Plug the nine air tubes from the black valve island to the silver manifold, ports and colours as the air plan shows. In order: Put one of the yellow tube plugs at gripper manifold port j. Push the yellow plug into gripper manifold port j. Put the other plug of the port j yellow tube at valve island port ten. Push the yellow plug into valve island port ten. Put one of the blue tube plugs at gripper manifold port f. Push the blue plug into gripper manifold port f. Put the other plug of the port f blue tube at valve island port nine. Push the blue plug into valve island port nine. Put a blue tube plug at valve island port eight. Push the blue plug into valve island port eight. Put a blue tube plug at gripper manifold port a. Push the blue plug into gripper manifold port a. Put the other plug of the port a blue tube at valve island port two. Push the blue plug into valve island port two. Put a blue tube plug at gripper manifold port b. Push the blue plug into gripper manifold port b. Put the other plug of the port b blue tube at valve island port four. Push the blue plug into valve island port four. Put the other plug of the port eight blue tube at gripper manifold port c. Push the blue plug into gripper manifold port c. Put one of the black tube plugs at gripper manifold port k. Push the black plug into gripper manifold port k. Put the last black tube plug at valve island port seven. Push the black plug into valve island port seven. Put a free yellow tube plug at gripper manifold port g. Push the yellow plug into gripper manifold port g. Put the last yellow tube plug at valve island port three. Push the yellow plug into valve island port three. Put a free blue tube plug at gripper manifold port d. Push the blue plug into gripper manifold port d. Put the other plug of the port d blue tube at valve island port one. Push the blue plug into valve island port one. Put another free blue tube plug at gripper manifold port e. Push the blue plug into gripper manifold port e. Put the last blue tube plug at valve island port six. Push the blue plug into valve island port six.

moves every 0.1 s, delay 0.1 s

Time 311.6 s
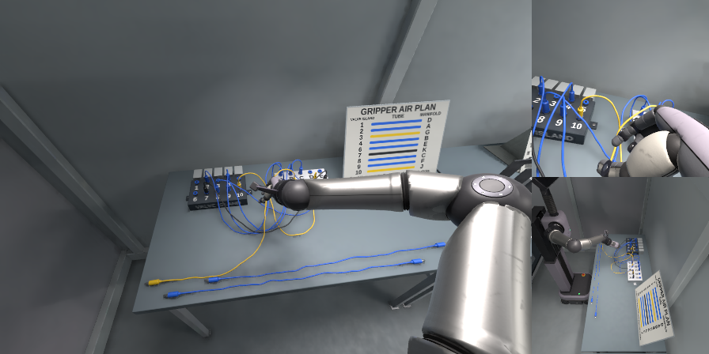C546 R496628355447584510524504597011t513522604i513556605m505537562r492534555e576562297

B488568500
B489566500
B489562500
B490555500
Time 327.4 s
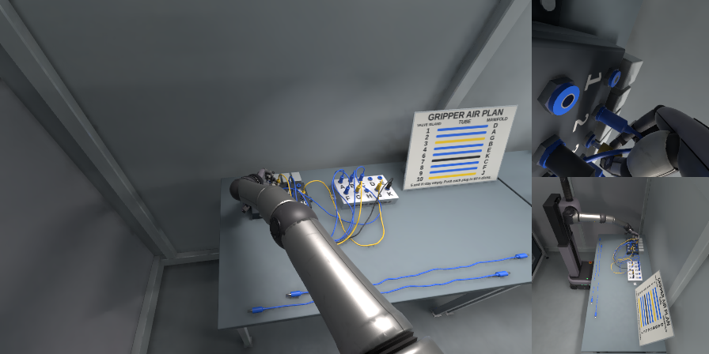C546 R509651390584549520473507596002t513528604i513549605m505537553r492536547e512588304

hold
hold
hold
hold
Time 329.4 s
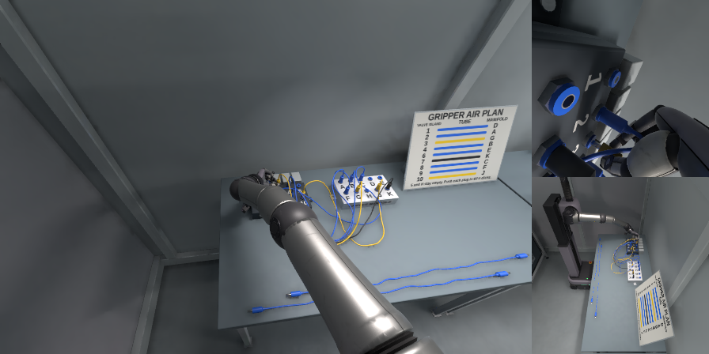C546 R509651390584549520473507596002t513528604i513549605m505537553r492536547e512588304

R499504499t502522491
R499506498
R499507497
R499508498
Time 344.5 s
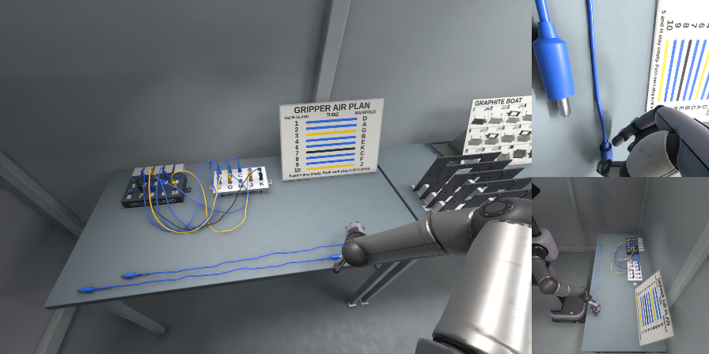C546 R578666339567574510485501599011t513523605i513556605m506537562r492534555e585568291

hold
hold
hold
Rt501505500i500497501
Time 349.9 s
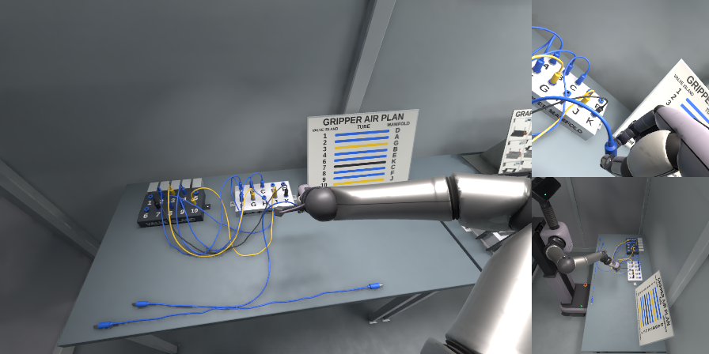C546 R523629346492599509508491599002t512529605i513551606m506537555r492535549e583552287

hold
hold
hold
hold
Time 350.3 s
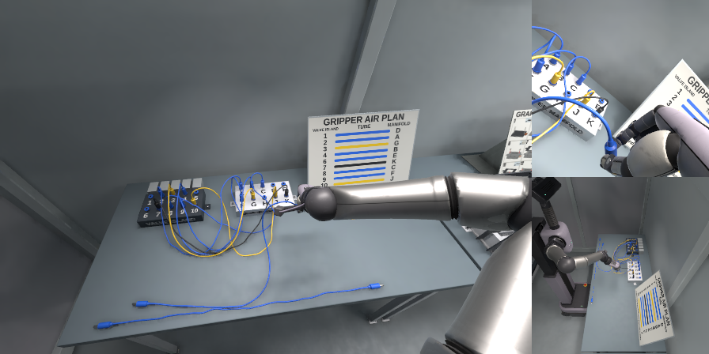C546 R523629346492599509508491599002t512529605i513551606m506537555r492535549e584552287

hold
hold
hold
R495499512500501505500
R491498526501502511500
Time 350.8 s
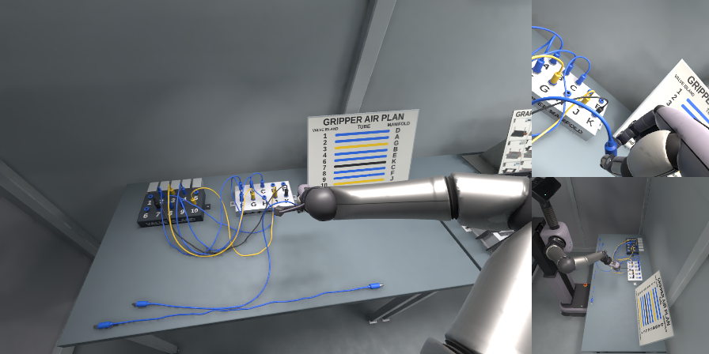C546 R523629346492599509508491599002t512529605i513551606m506537555r492535549e584552287

R486498541501504517500
R484498550502504520500
R482498554502505522500t502509498i501492498
R482498556502505523500t502510497i502490497m500500499r500500499
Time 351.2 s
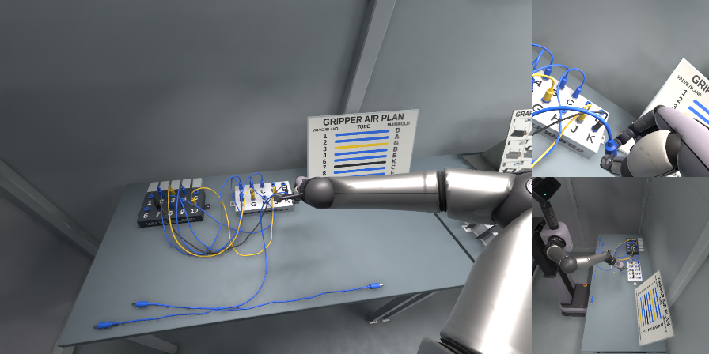C546 R520629355479597510512492599002t512529605i513551606m506537555r492535549e582554290

R481497557502505524500t502512496i502489496r500501499e483520520
R481498557502505524500t501512496i502487496m500501498
R482501555502505524500t502513495i502486495r500501499
R483505553502505524500t502514495
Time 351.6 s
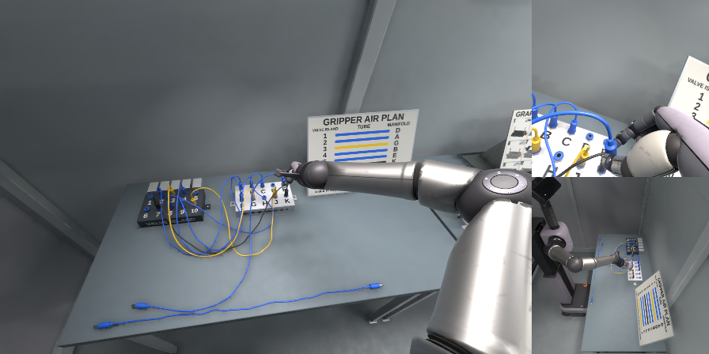C546 R513628375455588513520495598002t513530604i513551606m506538553r492536548e575560297

R485514547502505522500
R487523540502504518500
R491531530502503514500
R494535520502502509500
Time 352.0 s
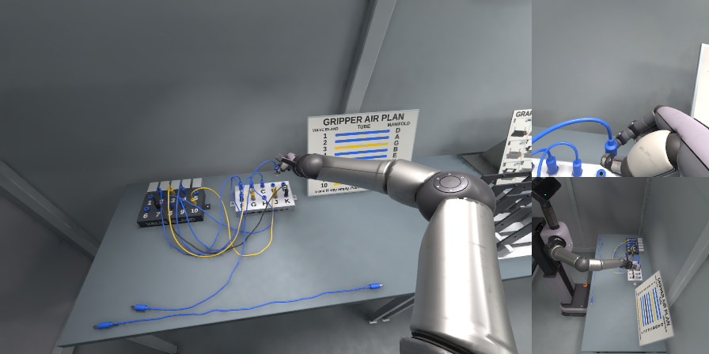C546 R508631388439577516525499597002t513530604i513551606m506538553r492536547e569567302

R497533512501502506500
R499529507501502504500
R499519504t501509497i502489496r500500499
Rt501506499i501493498r500499500
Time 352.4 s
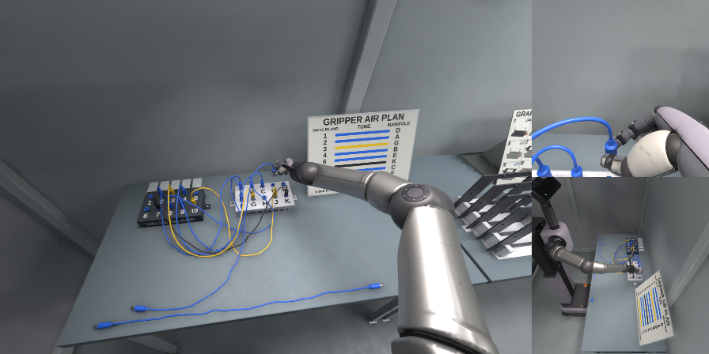C546 R507641393433572518527500596002t513530604i513551606m506538553r492536547e564577305

R499503500t501507498m500499501r500499501
Rm500499502
Rr500500502
hold
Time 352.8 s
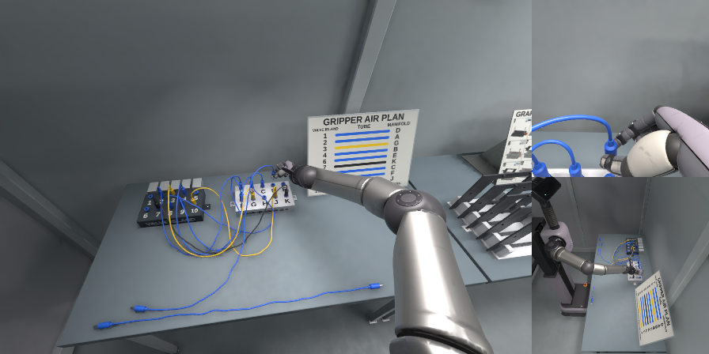C546 R507644394432571519527500596002t513529605i513551606m506537554r492535548e564580305

hold
hold
hold
R499498498
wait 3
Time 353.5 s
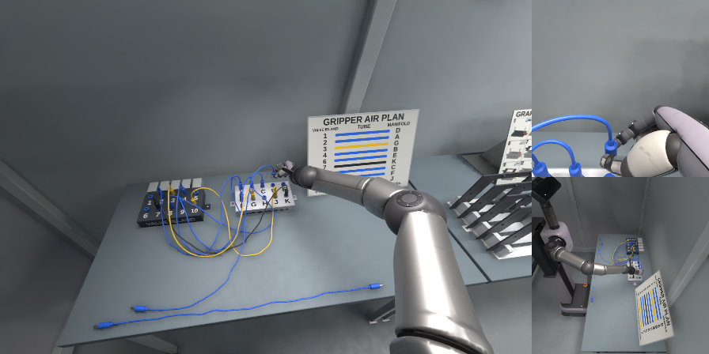C546 R507644394432571519527500596002t513529605i513551606m506537555r492536549e564580305

R499508498500500502500
R498516497500500503500
R499517497
R499511498
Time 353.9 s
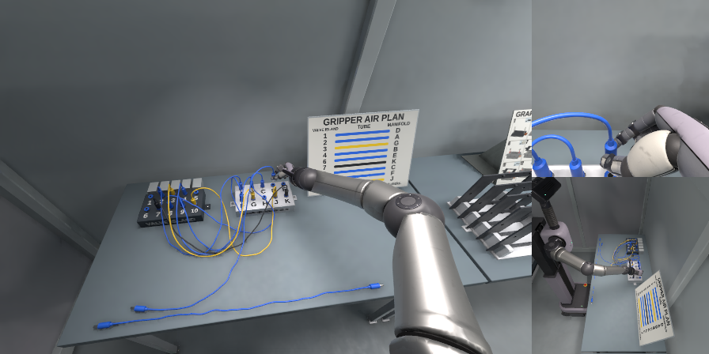C546 R507646393431570519527501596002t513529605i513551606m506537555r492536549e564582304

R499505498
hold
hold
R499499499
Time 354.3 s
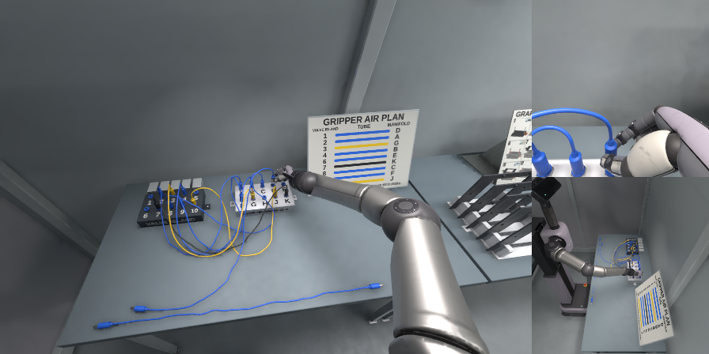C546 R506649393430569519527501596002t513529605i513551606m506537555r492536549e564585304

hold
R499499500
hold
R499500500
R499501499
R500502499
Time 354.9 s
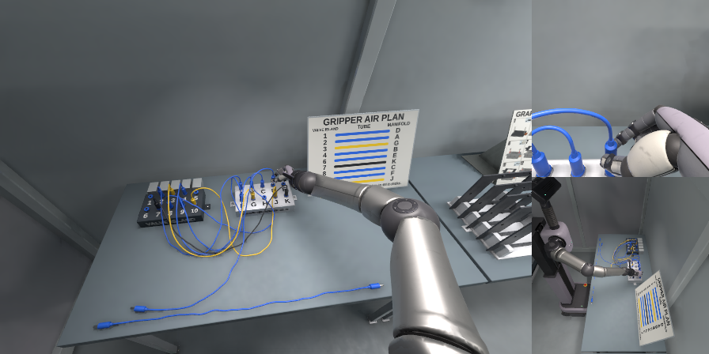C546 R506649393430569519527501596002t513529605i513551606m506537555r492536549e564586304

R499502499
R499503499
R499504499
R499505499
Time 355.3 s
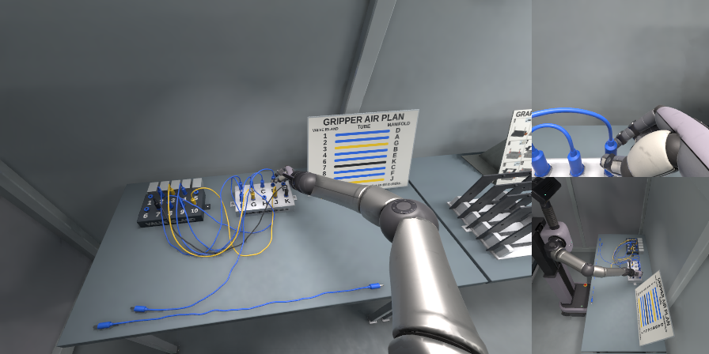C546 R506650393430569519527501596002t513529605i513551606m506537555r492536549e563586304

R499505499
R499504499
hold
Rt499508497i501491497
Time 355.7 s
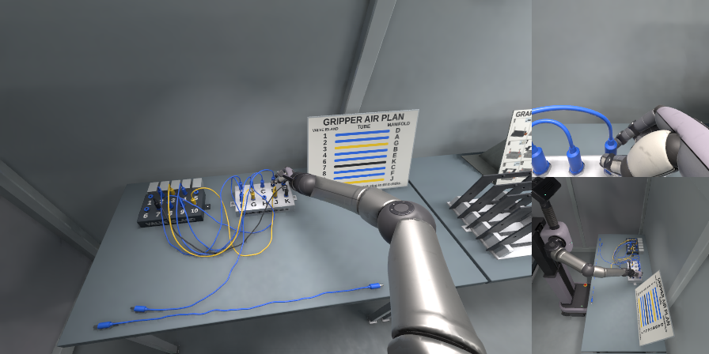C546 R507651394430569519527501596002t514529605i513551606m506537555r492536549e563587304

Rt499509497i502490497r500500499
Rt499511497i502488496m500501499
Rt500512496i502487496r500500498
Rt500516495i502484494
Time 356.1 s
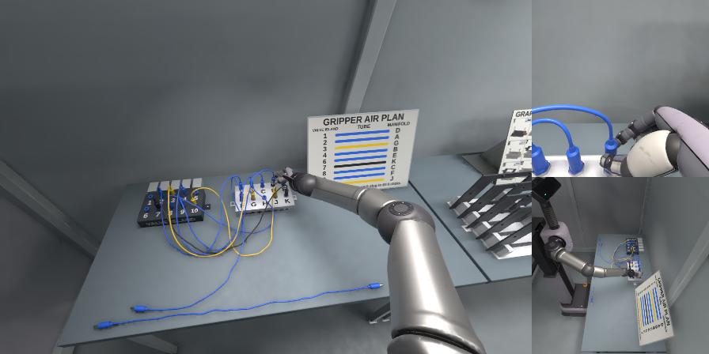C546 R507651394430569520527501596002t513529604i513551606m506537555r492536549e563588304

Rt501522491i504478490
Rt501523490i504477489m500500499
R499503498
R499504498
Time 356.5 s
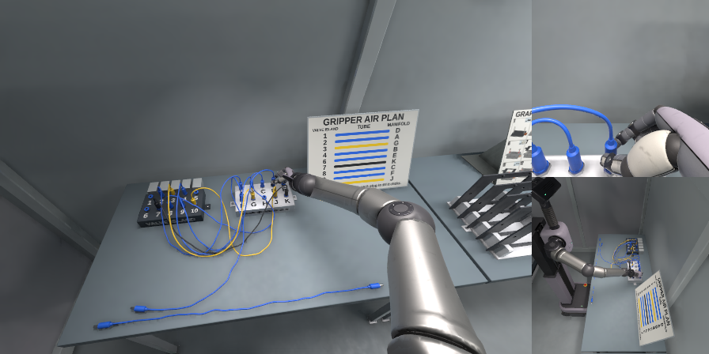C546 R507651394430569520527501596001t513530604i514550606m506538553r492536547e563588304

R499505499
R500507499
hold
hold
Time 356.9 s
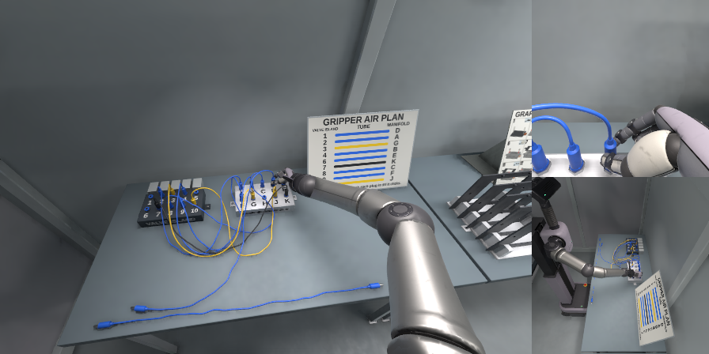C546 R507652393430569520527501596001t513530604i515550606m506538553r492536547e563589304

hold
hold
R499501500t501512496i501488496
R498500500499500499500t500499500i500499500
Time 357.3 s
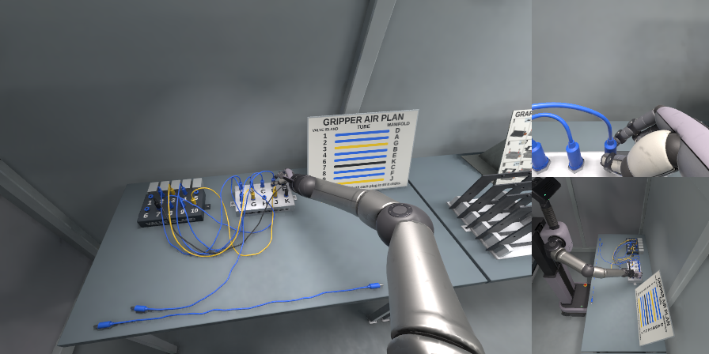C546 R507653393430569520527501596001t513530604i515550606m506538553r492536547e563589304

R497497500498499494500t500498500i500501500
R496493500497499488500t499498500i499503500e485472510
R495490501495499482500t500497500i500504500e477462511
R496488501495500479500t500497500e470457512
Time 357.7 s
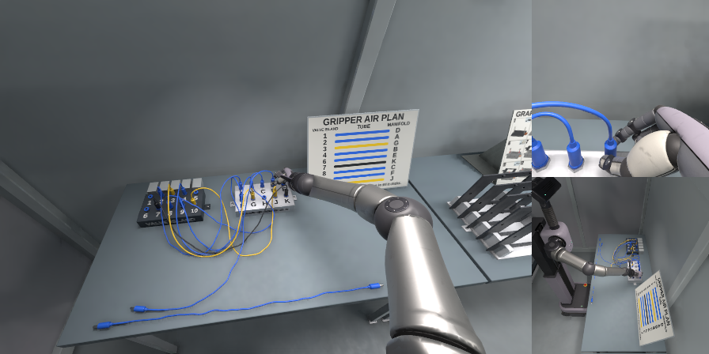C546 R506652393436575517527501596006t513527605i515553606m506538553r492536547e559583306

R498487501495500478500
R499487501495500478500i499500500m500499504r500499504
R498487502495501478500i498500499m500500505r500498505
R497488501495500479500m499500505r500498506
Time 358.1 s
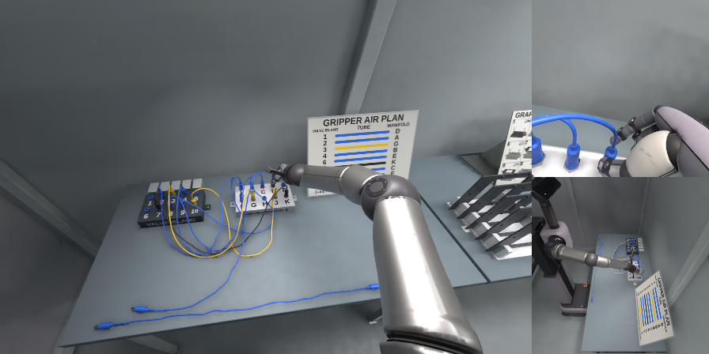C546 R506650394455588513527500596009t513525605i515555606m506537556r492534550e549572309

R497491500496500485500t499499500i498500499m499500505r500499504
R498494499497500491500i499500500r500500503
Rm500499503
hold
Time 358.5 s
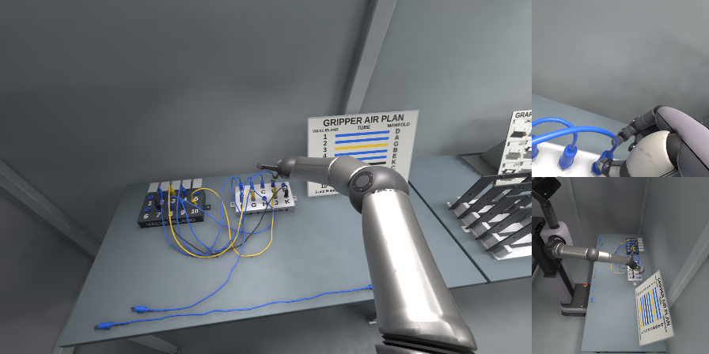C546 R506648394466594509527500596009t513524605i513555605m505537560r492534554e546570309

Rr500500501
Rm500500501
Rt500505500i500496500
Ri500495500
R499499498t500505500i500495500
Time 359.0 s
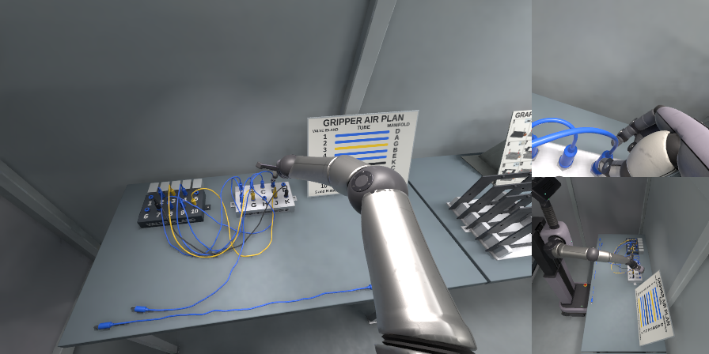C546 R506648394467594509527500596005t512527605i513552606m505536562r492534555e545570309

Rt500501500i500498500
R499500498t501506498i501494498m500500499r500500499
R499501498t500502500i500497500m500500501r500500501
R499504499t500504499i500496499m500500499r500500499
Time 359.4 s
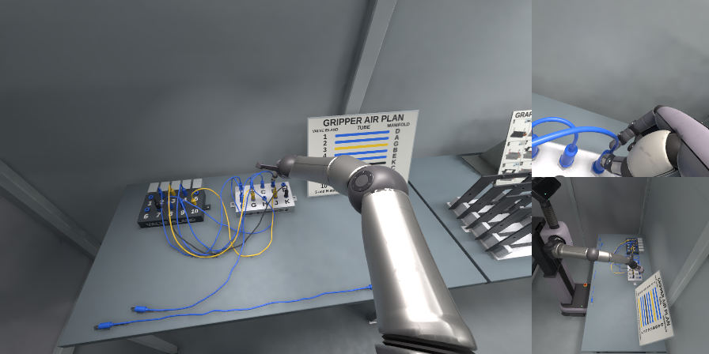C546 R506648394467594509527500596000t513531604i514548605m505536562r492534555e545570309

R498509499t500507498i501493498m500500498r500500498
R498515499t501511496i502489495
R498517499t501512496i502489496m500500497r500500497
R499519498t501509497i502491497m500500497
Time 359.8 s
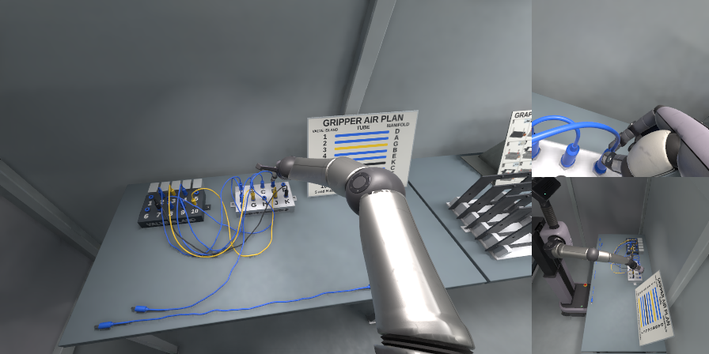C546 R506649395466594510527499596000t513532604i514546604m505537560r492534553e545571310

R499519499t500505499i501495499r500500498
Rm500500497r500501498
R499514499
R500510499
